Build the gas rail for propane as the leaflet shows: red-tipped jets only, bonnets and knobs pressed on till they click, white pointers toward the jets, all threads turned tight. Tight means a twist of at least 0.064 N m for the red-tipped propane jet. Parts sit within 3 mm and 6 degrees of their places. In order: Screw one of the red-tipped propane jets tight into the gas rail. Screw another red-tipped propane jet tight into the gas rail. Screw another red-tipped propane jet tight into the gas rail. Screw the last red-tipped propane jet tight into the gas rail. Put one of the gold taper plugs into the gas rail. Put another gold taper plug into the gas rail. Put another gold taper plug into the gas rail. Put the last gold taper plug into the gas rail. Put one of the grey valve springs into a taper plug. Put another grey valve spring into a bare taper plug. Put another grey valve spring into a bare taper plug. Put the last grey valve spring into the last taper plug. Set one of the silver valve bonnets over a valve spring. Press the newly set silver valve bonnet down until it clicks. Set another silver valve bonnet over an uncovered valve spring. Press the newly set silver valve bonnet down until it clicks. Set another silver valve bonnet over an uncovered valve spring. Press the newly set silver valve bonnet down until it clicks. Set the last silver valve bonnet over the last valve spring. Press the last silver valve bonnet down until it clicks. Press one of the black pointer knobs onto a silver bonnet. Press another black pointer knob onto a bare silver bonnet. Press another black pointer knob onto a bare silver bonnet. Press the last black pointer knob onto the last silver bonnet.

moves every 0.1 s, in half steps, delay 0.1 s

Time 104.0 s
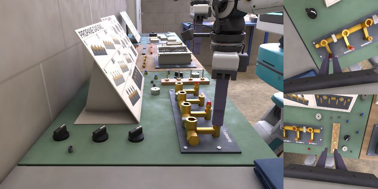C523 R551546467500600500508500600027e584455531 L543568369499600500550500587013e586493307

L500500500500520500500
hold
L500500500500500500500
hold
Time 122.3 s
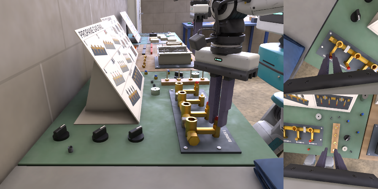C523 R551546467500600500508500600027e583455531 L543569369500600500439499579013e586492308

hold
hold
hold
hold
L500500500500510500500
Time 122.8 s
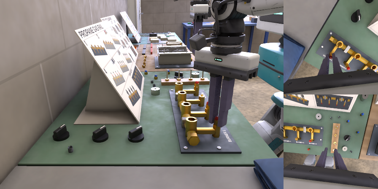C523 R551546467500600500508500600027e583455531 L543569369500600500436499577013e586492308

L501498498498522499500
L501498498498528499500
L501498498500526500500
L500498500500520500500
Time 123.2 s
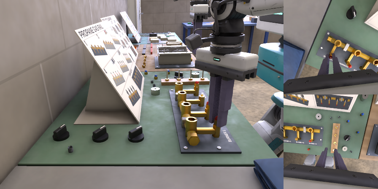C523 R551546467500600500508500600027e583455531 L543569369500600500450500587013e586492308

L500500500500492500500
hold
hold
hold
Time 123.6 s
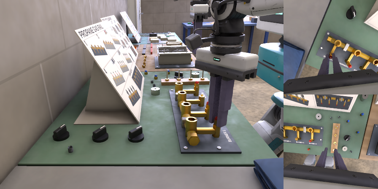C523 R551546467500600500508500600027e583455531 L543569369500600500447500585013e586492308

hold
L500500500500500500510
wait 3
R502504492500490500500 L500490500
R508514477500474500500 L500472500
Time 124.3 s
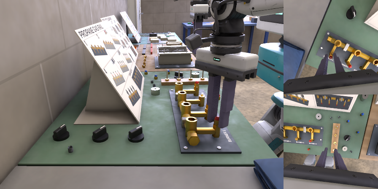C523 R551546467500600500508500600027e583455531 L543569369500600500447500585023e586492308

R515526460500456500500 L491456488500500500496
R520536442500436500500 L473450462
R522542430500420500500 L457448445
R526546423500412500500e450526437 L450446437
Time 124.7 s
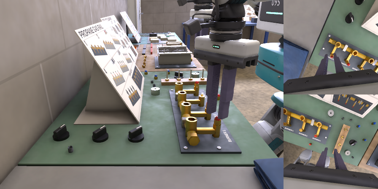C523 R554551459500600500475500597027e577457525 L540560365500600500447500585020e588491307

R527550421498410499500e451530431 L452448438
R527550419498408499500e455536428 L457452445
R525546425497414501500 L466464457e497484505
R522540434497426501500 L478476470
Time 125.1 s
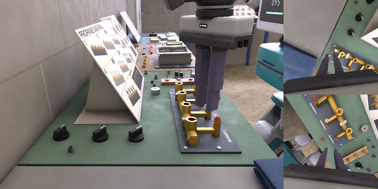C523 R559562441501600501419500558027e566464509 L530549352500600501447499585019e589489307

R518530450498442499500 L488486484
R512520465498462499500
R506510480497478501500
hold
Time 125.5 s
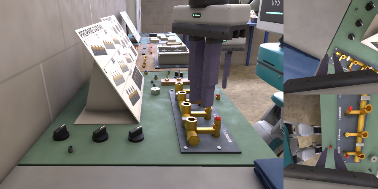C523 R563569429501600500401501517027e560471498 L526545348500600500447500585019e589487307

hold
hold
hold
hold
R499522502502500501500
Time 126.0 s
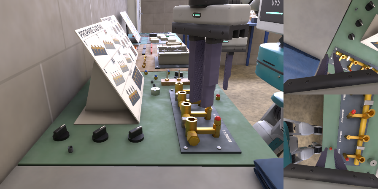C523 R563569429500600499401500513027e560471497 L526545348500600500447500585019e589487307

R499544502
R500542500
R499530502
R500518500 L500500500
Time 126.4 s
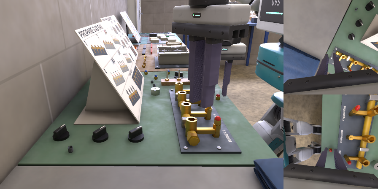C523 R563576429500600500401500513027e558474495 L526546348500600500447500585019e589487307

R500510500
R500504500
hold
R500500500500500500473
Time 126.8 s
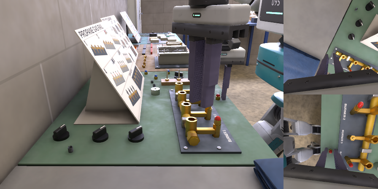C523 R563579429500600500401500513027e558476495 L526546348500600500447500585019e589487307

hold
hold
hold
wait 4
R498482499500486500500
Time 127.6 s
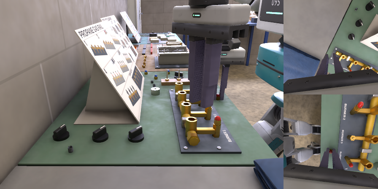C523 R563579429500600500401500513013e558476495 L526546348500600500447500585019e589487307

R496464495500468500500
R481452485500444500500
R464448474501422498500
R450456462501408498500
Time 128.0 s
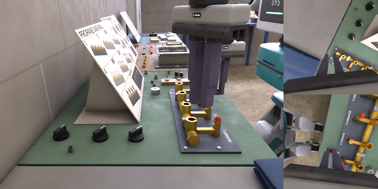C523 R561572427499600500401499488013e558475496 L526545348500600500447500585019e589487307

R442466455500404500500e494518469
R444474456502412501500e495518463
R452480463501424503500e495520468
R465488472499446502500
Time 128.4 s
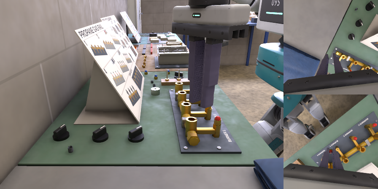C523 R549564419501600501431501427013e556479491 L526546348500600500447500585019e589487307

R478494481499466502500
R489496492499482502500
hold
hold
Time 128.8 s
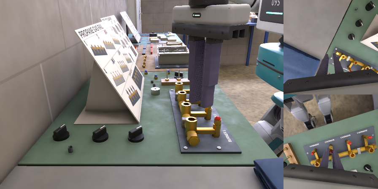C523 R544562414500600501456500410013e556482487 L526546348500600500447500585019e589487307

hold
hold
R504508500
R507516499499500497500
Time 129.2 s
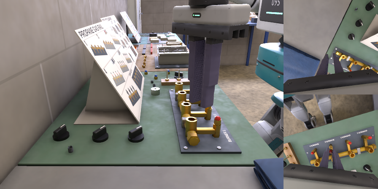C523 R544562414500600500456500410013e556482487 L526546348500600500447500585019e589487307

R505520498
R503520499
R503516499
R501514498
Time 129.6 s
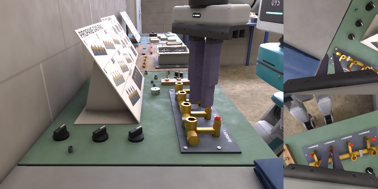C523 R545566414501600500456501410013e555484487 L526546348500600500447500585019e589487307

R500510500
R500508500
hold
hold
hold
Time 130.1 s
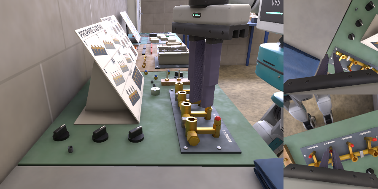C523 R545568414501600500456500410013e555485487 L526545348500600500447500585019e589487307

R500502500500548500500
R500502500500598500500
R500502500500614500500e509474491
R500502500500614500500
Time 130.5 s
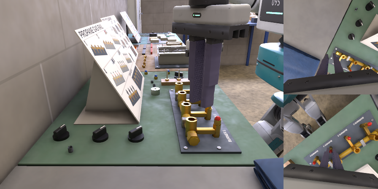C523 R545568414501600500420500441013e555484486 L526546348500600500447500585019e589487307

R500502500502614501500
R500502500502614501500
R500502500500614500500
R500502500500614500500
